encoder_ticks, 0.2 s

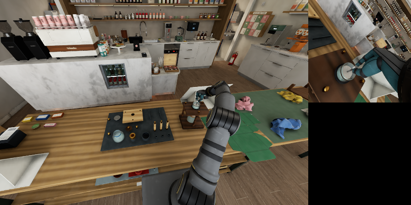R joints 40 43 3 61 35 54 -65, 574 -280 1062, 5 1 -100, 98 20 6, 3, tips 13 28 104, 13 48 106, 5 38 52. Torso joints 590. Base. Head -9 41. Camera 23 145 1571, 74 -11 -66, -15 -99 0
2499,2533,2080,2737,2444,2661,1310,3,13,28,104,13,48,106,5,38,52,590,0,0,2048,1950,2518

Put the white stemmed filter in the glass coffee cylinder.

2501,2535,2083,2749,2447,2649,1301,0,14,35,102,14,39,103,5,38,52,590,0,0,2048,1951,2518
